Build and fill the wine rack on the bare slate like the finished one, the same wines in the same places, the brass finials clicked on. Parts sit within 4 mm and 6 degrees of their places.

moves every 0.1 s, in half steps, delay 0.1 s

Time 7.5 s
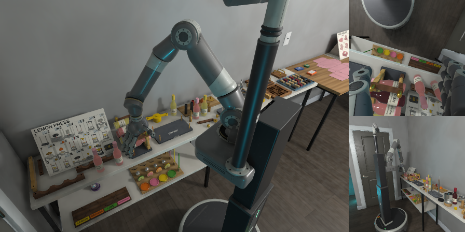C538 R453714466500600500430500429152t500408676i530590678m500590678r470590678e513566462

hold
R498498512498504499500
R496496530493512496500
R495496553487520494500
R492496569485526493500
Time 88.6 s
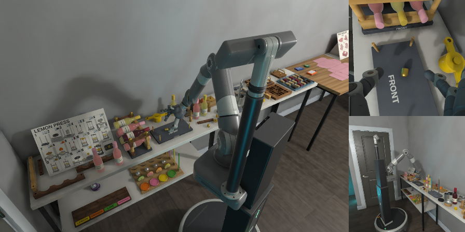C538 R488754553441581494477491597090t500436676i530623659m500549678r470625657e557618508

R492502498502506494500t500510500m500487483
R494502498502506494500t500510500m500489488
R494502498501506496500t500510499m500490493
R492502499501506496500t500512491m500492498
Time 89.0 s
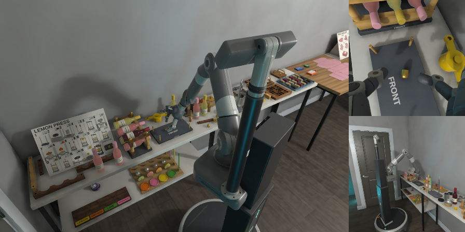C538 R486755553445583497482491598060t500448676i530623659m500531661r470625657e553616506

R492502498500506494500t500512487
R494502498500506494500t500512484
Rt500511489
R500500500t500508494
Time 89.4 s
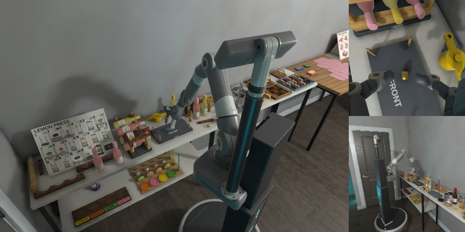C538 R485755553447585499486492599040t500463661i530623659m500526660r470625657e550615505

R500500500t500506498
Rt500500503
Rt500496503i500501499m500496498r500498502
Rt500503500i500502498m500499500r500500501
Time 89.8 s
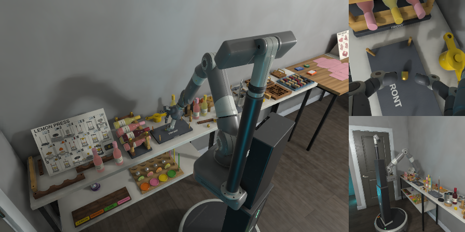C538 R485755553447585500486492599034t500468659i530623659m500525660r470624657e550615505

hold
Ri500503497m500502501
hold
Rr500501499
Ri500504496
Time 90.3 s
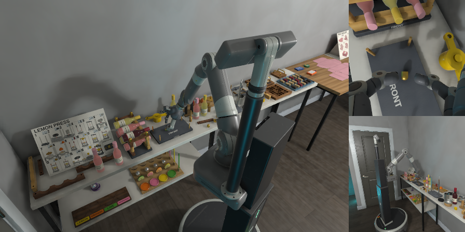C538 R485755553447585500486492599030t500472658i530622659m500526660r470623659e550615505

hold
Rr500502498
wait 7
R498502499501502498500
R496506499501504496500
R494510498501504496500
R496514499
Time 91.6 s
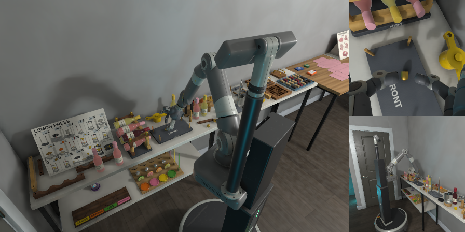C538 R484757553449586501488491599030t500472658i530622659m500526660r470623659e548615504

hold
R500502500
hold
hold
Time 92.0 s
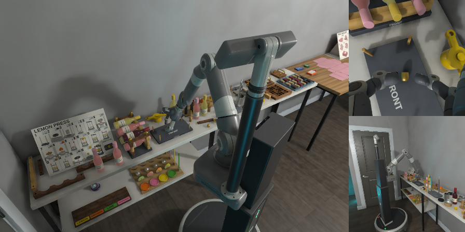C538 R484758553449586501488491599030t500472658i530622659m500526660r470623659e548616505

R500516500498500499500
R500530500
R500538500
R500536500500502500500
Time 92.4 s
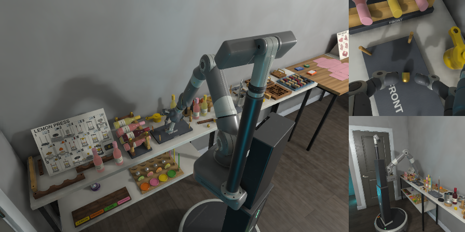C538 R484763553450586500488492599030t500472658i530622659m500526660r470623659e548620508

R500528500
R500520500
hold
R502506501t500503501i500503498m500496500r500502498
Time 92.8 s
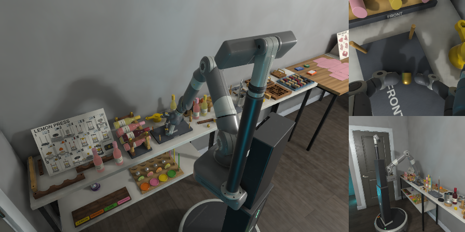C538 R484767552449586501489493599029t500473657i530622659m500526660r470623659e548623511

Rt500509501m500495500
Rm500495500
Rt500503501m500495500
Rt500502501m500495500
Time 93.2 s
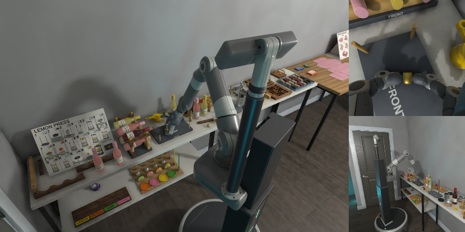C538 R484767552450586500489493599019t500478657i530624657m500520660r470622660e548623511

Rm500496500
Rt500503501m500499500
Rt500500499i500499501m500498499r500502498
Rt500503498i500494505m500493496r500499500
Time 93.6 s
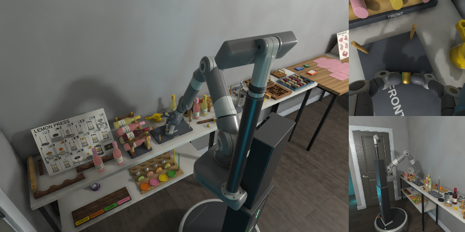C538 R484767552450586500489493599017t500478658i530625657m500518660r470622660e548623511

Rt500505497i500493506m500489494r500495504
Ri500492506r500493505
Rt500507498i500492506m500491497r500494504
Ri500492506r500497502
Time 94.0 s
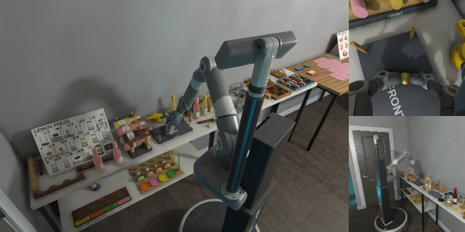C538 R484767552450586500489493599014t500477656i530617663m500515658r470611668e548623511

Ri500492505r500499500
Rt500508497i500492505m500491496
Ri500492505
Ri500492505
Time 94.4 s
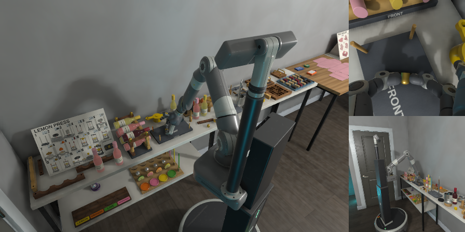C538 R484767552450586501489493599014t500478657i530607670m500514659r470604673e548623511

R501500504i500492504r500504497
R501496504i500493503
R499488502
R501482498t500505499i500496502m500494498
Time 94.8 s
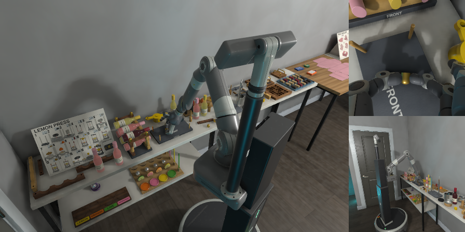C538 R484767553450586501489492599013t500478657i530597675m500515659r470602674e548622511

R501482498t500503499i500498501m500497499
R500484500t500503499i500502499r500508495
Ri500506497m500497499r500510494
R500496500i500508496r500510493
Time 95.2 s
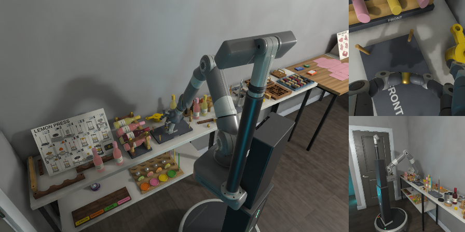C538 R484763553450586501489492599014t500478658i530596675m500516660r470604673e548620508

Ri500507496r500507495
Rt500502499i500506497m500497498
R500498500i500505497r500500499
R503484499501506498500i500504498r500500499
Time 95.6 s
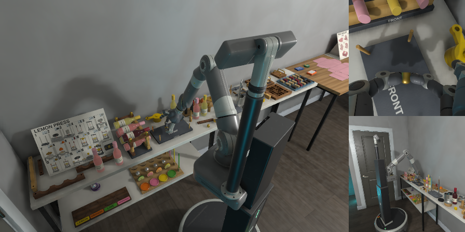C538 R484763553450586501489492599015t500478657i530605671m500516661r470613667e548619508

R505472497501514496500m500496498r500499501
R508474496502522492500t500503499i500500501m500495498r500495503
R509484497501530490500i500496503m500494497r500493505
R508490496502534488500t500504499i500494503m500493497
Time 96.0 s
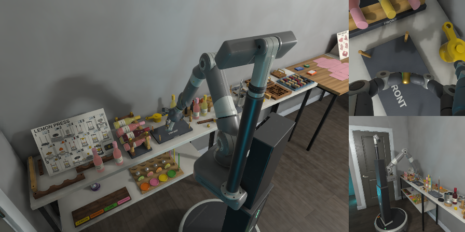C538 R485758552454588508501492600014t500478657i530608670m500516660r470609669e547614503

R509490497502534488500t500505498i500496502m500493496r500494504
R510490495500534487500i500496502m500492496
R510490495497534489500i500494503
R508490496497532489500t500506497
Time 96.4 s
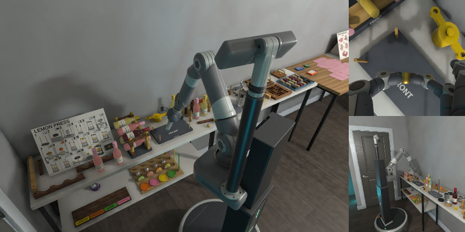C538 R488756552465592519527491596014t500479658i530602673m500516660r470603673e539609494

R508490496498532487500i500495502
R507488498498534487500i500497501e431498440
R509488499497534489500t500505498i500498501e438502444
R511490499497534489500e438508446
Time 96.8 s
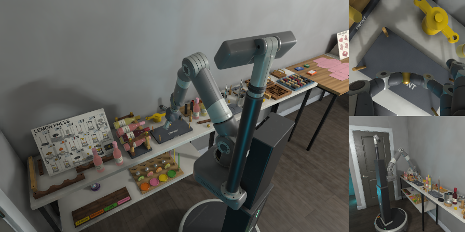C538 R490754551478595524550490586013t500479657i530595676m500516660r470602674e525608482

R509492499495534488500
R511494499495534490500i500499500m500493497
R513494500495534490500t500504498
R515494501494534492500
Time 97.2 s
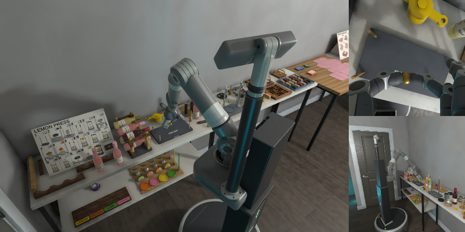C538 R493752551493597524572488568013t500479658i530594676m500516660r470602674e509611469

R512494502494534492500
R514494502494534492500m500494497
R514494502494534494500
R516496501493534496500
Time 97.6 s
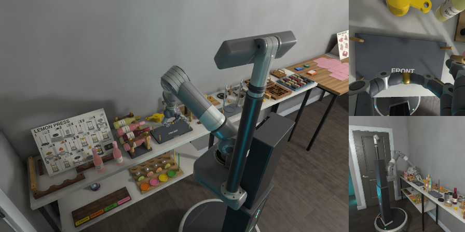C538 R497750551504598520587487547014t500479658i530594676m500516660r470602674e500617464

R516498503493534496500
R516498503491534495500
R516498503493534496500
R518496504492534498500
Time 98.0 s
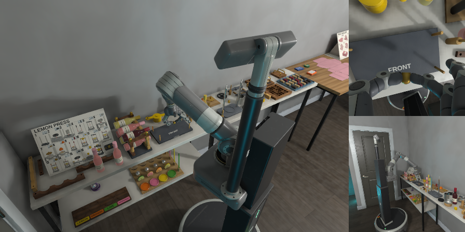C538 R500749552511599513595486526014t500479658i530594676m500516660r470602674e496622463

R518496504492534499500
R515498505492534499500
R518498504492534498500
R518496504492534499500
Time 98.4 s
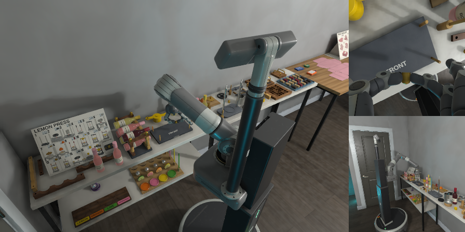C538 R504749552514599503599486498014t500479658i530594676m500516660r470602674e493628467

R518496504491534501500
R520496504491534501500
R520498504491532501500
R520496504491532501500
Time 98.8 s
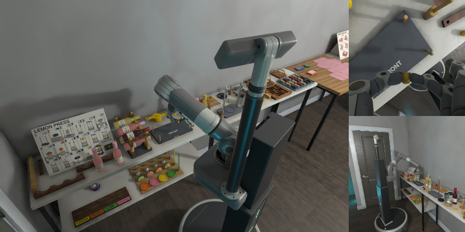C538 R508748553513599494596486476014t500479658i530594676m500516660r470602674e493630471

R524498504489532503500
R528500505487530506500
R530500505487530508500
R534498505485528508500
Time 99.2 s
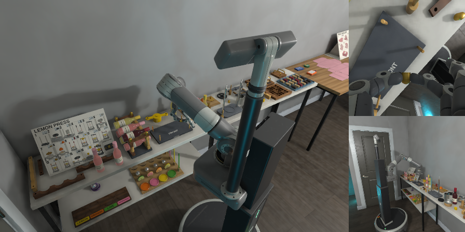C538 R514748554506598482587486452014t500479658i530594676m500516660r470602674e497632481

R538500506484526510500
R542502507484524512500i500501500m500495498
R544502506483524513500m500494498
R544502506484522516500t500503499i500503499m500496499r500501499
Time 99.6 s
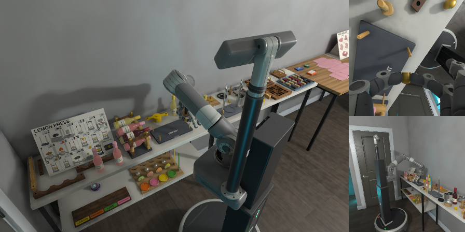C538 R521748554495596471578485439014t500479658i530595676m500516660r470602674e503633490

R546502507484522516500t500502499i500507496m500497499r500504497
R547502505484522516500i500510495m500496498r500505496
R547504505486522517500i500510495r500505497
R545504504488522517500i500507496r500504497
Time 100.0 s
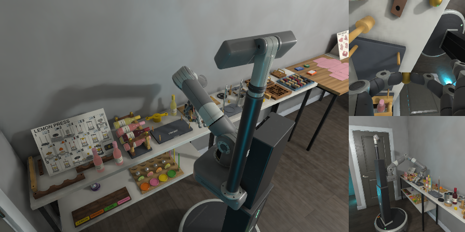C538 R531748555478590462568486428014t500479658i530603672m500516661r470606671e514634502

R544504506488522517500
R544508506488522517500i500503498r500502499
R543514503488520517500
R533532502491516514500
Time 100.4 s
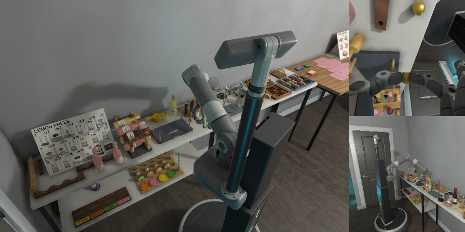C538 R540750557460582459557488419014t500479658i530609669m500516661r470610668e526637512

R523550501494512511500
R510556501
R504554499
R500546500
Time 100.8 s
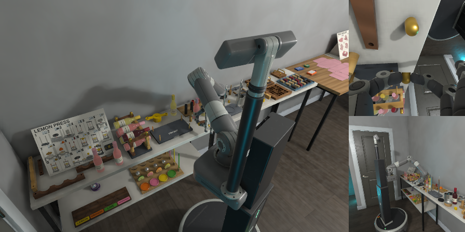C538 R544760557452578459552488416014t500479658i530610668m500516661r470610669e534645520

R500536500m500495498
R500520500i500498501m500495497r500498501
Rm500496498
Ri500499500r500499500
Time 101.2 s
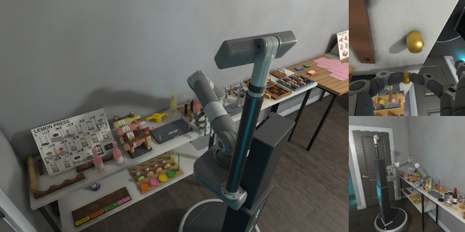C538 R544767557452578459552488416014t500479658i530608669m500516661r470608669e534650522

Ri500502499r500502499
R500500500
R500508500
R500516500
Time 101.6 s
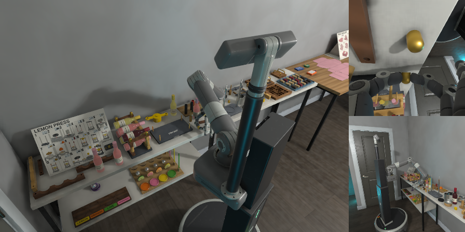C538 R544767557452578460552488416014t500479658i530610668m500516661r470610668e534650522

R500516500
R500512500
hold
Rt500502499m500497498
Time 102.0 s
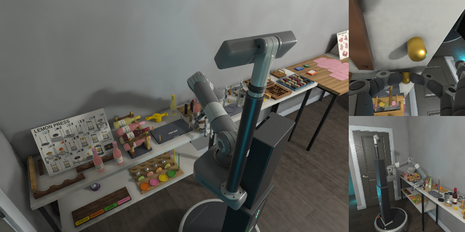C538 R544770557452578459552488416014t500479658i530610668m500516661r470610668e534653523

Rt500501500m500499500
Rt500499500m500501500
Rt500498500m500502500
Rt500499500m500500499
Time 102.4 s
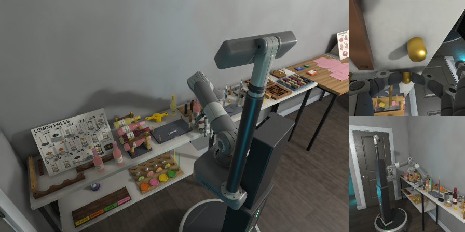C538 R544770557452578460552488416016t500478658i530610668m500518661r470610668e534653523

Rt500498500m500501500
Rt500497500m500503500
hold
hold
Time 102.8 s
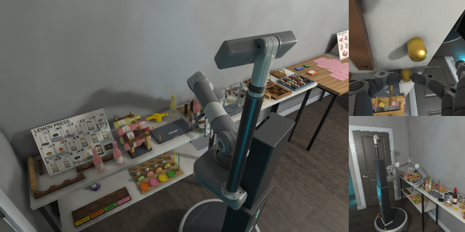C538 R544770557452578460552488416021t500476658i530610668m500520661r470610668e534653523

Rt500501500i500507495m500502500r500507495
Rt500499500i500511492m500504499r500511492
Ri500511492m500503499r500511491
Ri500508494r500507494
